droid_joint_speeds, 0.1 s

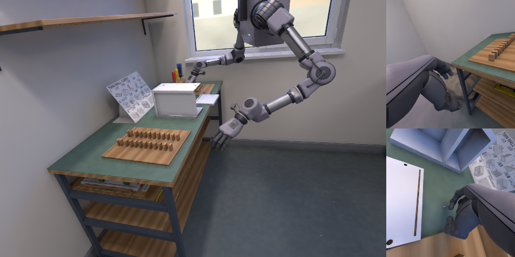R joints -8 37 98 50 -59 -35, 416 -437 851, -4 -13 -99, 82 56 -10, 6, tips 15 31 108, 22 62 109, 5 44 74, -11 40 66, -27 38 59. L joints -40 31 104 -39 -26 108, 331 432 878, 42 -13 -90, -71 -66 -24, 65, tips 15 -6 124, 24 -87 125, 5 -87 125, -14 -86 122, -36 -87 109. Torso joints 559. Base. Camera 436 1278 1417, 1 -88 -47, -99 5 -11

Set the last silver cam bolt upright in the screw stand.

[0.39, -0.06, -0.40, 0.53, -0.36, -0.93, 0.94, 0.000, 0.000, 0.000, 0.000, 0.000, 0.000, 0.000, 0.000, 0.000, 0.000, 0.000, 0.000, 0.000, 0.000, 0.000, 0.00, -0.01, 0.00, 0.00, 0.00, -0.01, 0.32, 0.000, 0.000, 0.000, 0.000, 0.000, 0.000, 0.000, 0.000, 0.000, 0.000, 0.000, 0.000, 0.000, 0.000, 0.000, 0.000, 0.000, 0.000, 0.00]
